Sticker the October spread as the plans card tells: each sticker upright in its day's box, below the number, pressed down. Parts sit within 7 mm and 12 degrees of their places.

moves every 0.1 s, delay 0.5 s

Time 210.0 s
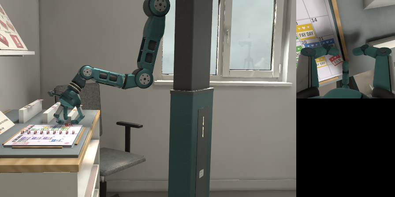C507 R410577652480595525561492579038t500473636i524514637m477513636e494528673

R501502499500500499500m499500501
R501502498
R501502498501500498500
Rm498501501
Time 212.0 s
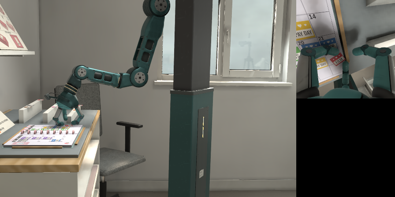C507 R410579650491595530559480578039t500473636i524514637m476514637e487526670

Rt500501500i498499499m502499499
Rt500500501i500500501m500500501
Rt500501499i498499499m502499499
Rt500500501i500500501m500500501
Rt500500501
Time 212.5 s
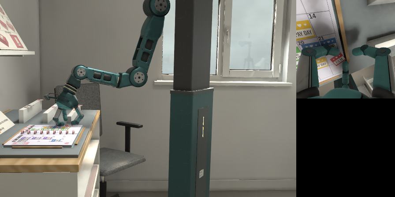C507 R410579650491595530559480578035t500474636i522513636m478513636e487526670

Rt500500501
R500499501499500500500t500503500i498499500m502499500
R501498501495499501500t500505500i495497500m505497500
R502496502490498501500t500505500
R504498502486497502500t500504500i496497500m505497500
R506500503484497502500t500504500i497498500
R506501503485497502500t500500499i498499499m502499499
R505502503488497502500t500503498i494497497m505497497
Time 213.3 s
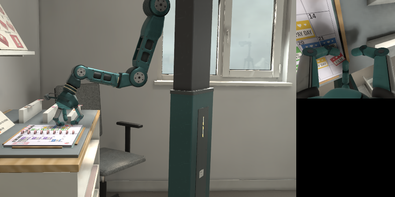C507 R410578650491595529559482579031t500476637i521512637m479512637e488526671

R504503502492498501500t500500499i499499499m502499499
R502503501495499501500t500503499i497498498m504498498
R501502500497500500500t500500501i502501501m498501501
hold
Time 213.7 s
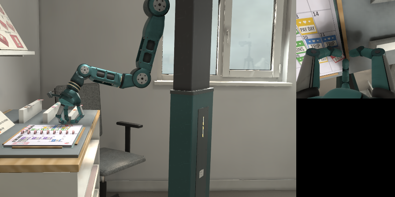C507 R412578651487599508556500583019t500482637i515509637m485509637e494528675

R500500500i502501502
hold
hold
R500502500499496499500
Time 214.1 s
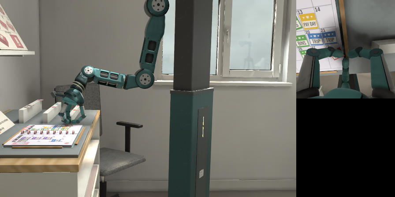C507 R413579651485599497553511584013t500484635i512507635m488507635e497528677

R500503500497492499500
R500503500
R499503500499498499500
R498502500
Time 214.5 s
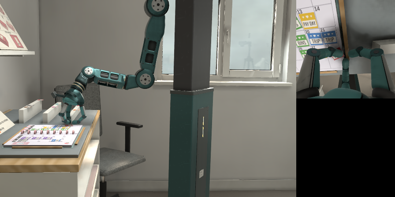C507 R413579651485599496554511584017t500483636i514508637m486508636e497528677

R497500500
R497500499
R497500499
R497500500
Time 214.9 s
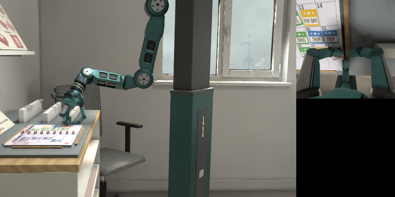C507 R413580651487599492547513587017t500483636i514508637m486508636e495528677

hold
hold
Rm501500501
hold
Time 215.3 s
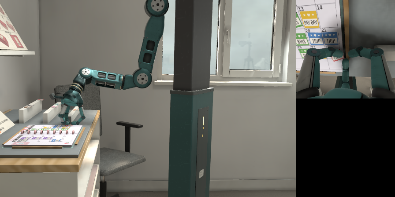C507 R412580651487599492547513587017t500483636i514508637m486508636e493528677

hold
R500501500501500500500
R500502500503500500500
R500502500503500499500
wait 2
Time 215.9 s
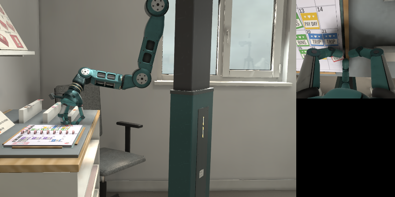C507 R412580651487599492547513587018t500483636i514508637m485509637e493527677

R499501500500500502500
R499500500500500504500
R499499500500501504500
R499499500500501504500
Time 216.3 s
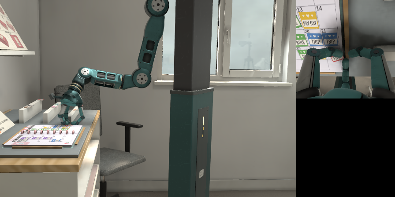C507 R412580651488599495547510588017t500483636i514508637m485508636e493527677

R499498499500500504500
Rm501499499
R500498499499500502500
R500498500499500502500
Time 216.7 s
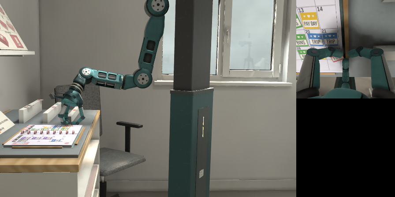C507 R412580651484599495547512587017t500483636i514508637m485509637e495528677

R500498500499500502500m502499498
R500498499
R500498499500499501500
R500498499500498500500
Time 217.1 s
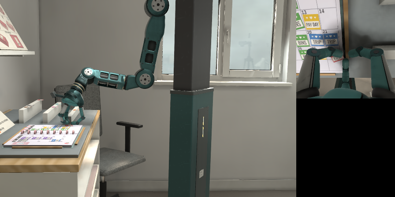C507 R412580651480598495547514587018t500483636i514508637m485509638e497528677

R500498498500498500500m503498497
R500498498501498500500
hold
R500499499
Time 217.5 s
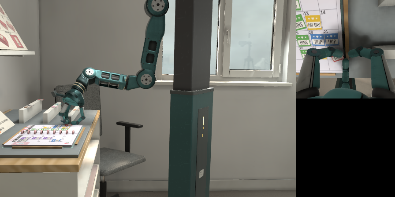C507 R412579651478597494546515588018t500483636i514508637m484509638e498528677

Rm504498497
hold
R500499499500499500500
R500499499500495499500
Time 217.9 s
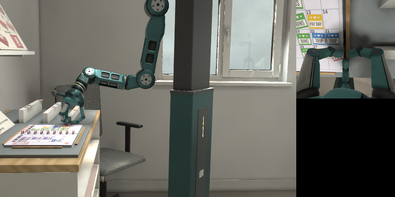C507 R412578651478597495543515589018t500483636i514508637m485509637e498528677

R499500498501491498500
R499500498502489498500
R498500498503489497500
R498500498503489496500
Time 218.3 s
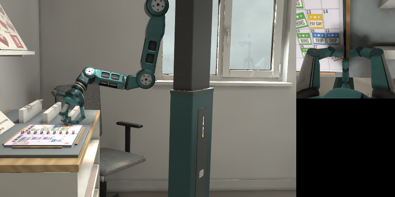C507 R412578651478597495543515589017t500483636i514508637m485509636e498528677

R499500498503488495500m503498499
R499500498503488494500
R499500498503489494500
R499501497504489493500
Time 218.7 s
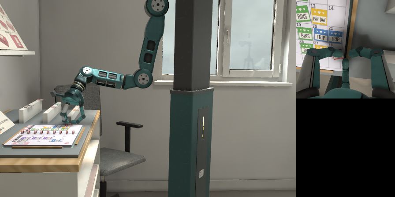C507 R412579650482598494530511595017t500483636i514508637m486508636e493527677

R499501497505489493500m502499499
R499501498503493496500
hold
hold
